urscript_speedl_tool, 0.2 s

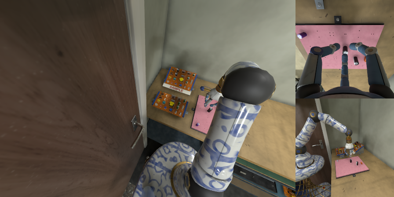R 420 599 391, -1 100 0, 83 1 56, 29, tips 0 -22 146, 20 11 147, -19 11 147. Base. Camera 677, 0 81 59, 100 0 0

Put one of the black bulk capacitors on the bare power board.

speedl(in_tool([-0.108, 0.073, 0.043, 0.00, -0.02, -0.02]), a=5)
rq_move(203)
set_thumb([0.000, 0.000, 0.000])
set_index([0.000, 0.000, 0.000])
set_middle([0.000, 0.000, 0.000])
set_base([0.000, 0.000, 0.00])
